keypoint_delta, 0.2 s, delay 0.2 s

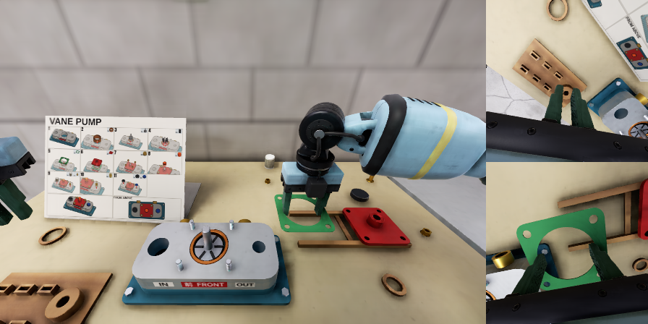R 142 310 300, 1 100 1, 100 -1 1, 68. L -386 223 206, 0 100 1, 87 0 50, 14. Base. Camera 409, 0 51 86, 100 0 0

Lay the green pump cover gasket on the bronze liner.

R419464472492500500509500500 L500501500 B500500500
